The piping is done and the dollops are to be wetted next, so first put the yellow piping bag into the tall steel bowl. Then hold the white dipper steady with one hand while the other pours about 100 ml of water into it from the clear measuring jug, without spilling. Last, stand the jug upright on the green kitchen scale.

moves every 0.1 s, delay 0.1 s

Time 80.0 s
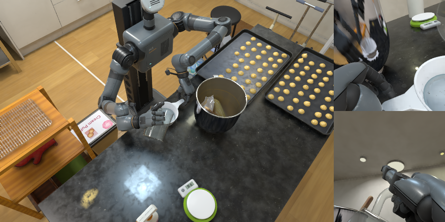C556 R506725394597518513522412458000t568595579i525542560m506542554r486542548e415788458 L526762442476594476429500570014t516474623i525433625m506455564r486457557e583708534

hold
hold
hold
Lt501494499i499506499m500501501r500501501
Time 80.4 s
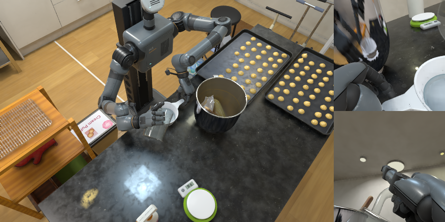C556 R506725394597518513522412458000t568595579i525542560m506542554r486542548e415788458 L526762442476594476429500570014t516474623i525433625m506455564r486457557e583708534

hold
hold
Lt502495499i500505499
Lt502496499i500504499m500500501r500500501
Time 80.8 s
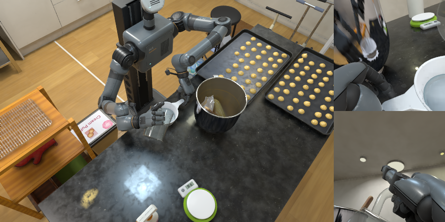C556 R505725394597518513522412458000t568595579i525542560m506542554r486542548e415788458 L526762442476594476429500570014t516474624i525432625m506456565r487458558e583708534

Lt501497499i500503499m500500502r500500502
Lm500500503r500501503
Lt501495499i500505499m500500503
Lt501492499i499508499m500500501r500500501
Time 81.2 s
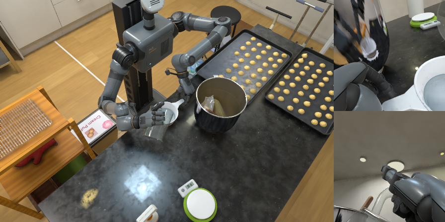C556 R506725394597518513522412458000t568595579i525542560m506542554r486542548e415788458 L526762442476594476429500570014t517475623i525432625m506456568r487459561e583708534

Li499508498m500500498r500499498
Lm500500497
Lt501494499i499506499r500499497
Lt501495499i499504499r500500499
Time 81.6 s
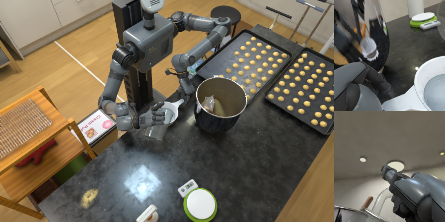C556 R506725394597518513522412458000t568595579i525542560m506542554r486542548e415788458 L526762442476594476429500570014t516474624i525433625m506456566r487458558e583708534

Lt501496499m500500501r500501501
Lt501497499i500503499m500500502r500501502
Lm500500503r500501503
Lt501496499i499504499m500500503
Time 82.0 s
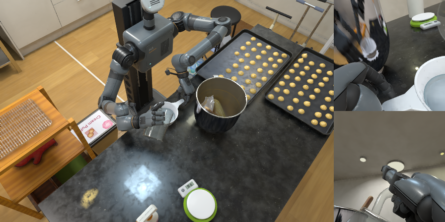C556 R506725394597518513522412458000t568595579i525542560m506542554r486542548e415788458 L526762442476594476429500570014t516475623i525432625m506456567r487459560e583708534

Lt501492499i499507498m500500501r500500501
Li499508498m500500498r500499498
Lm500500497
Lt502492498m500500497r500499497
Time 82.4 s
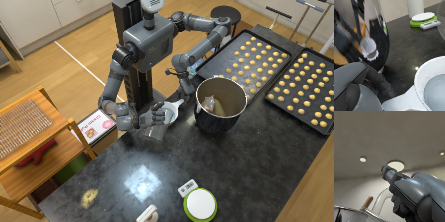C556 R506725394597518513522412458000t568595579i525542560m506542554r486542548e415788458 L526762442476594476429500570013t516474624i525433625m506456567r487458559e583708534

Lm500500497
Lt502493499m500499498
hold
hold
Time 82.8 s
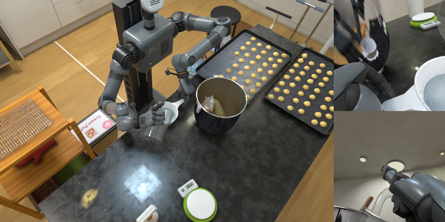C556 R506725394597518513522412458000t568595579i525542560m506542554r486542548e415788458 L526762442476594476429500570014t516474624i525433625m506455564r487458558e583708534

hold
Li500507499
Lt501494499i499506499m500500501
Lt501495499i499505499r500500501
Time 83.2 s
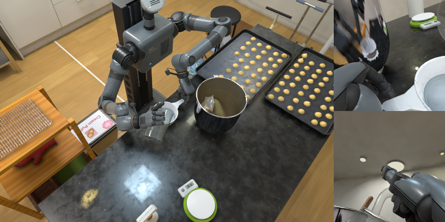C556 R506725394597518513522412458000t568595579i525542560m506542554r486542548e415788458 L526762442476594476429500570014t517474624i525432625m506455564r487458558e583708534

Lt501496499m500501502
Lt501497499i499503499m500501503r500501502
R500499501 Lt501498499m500501504r500501503
R500499501499500501500 Li500502500m500500504r500501503
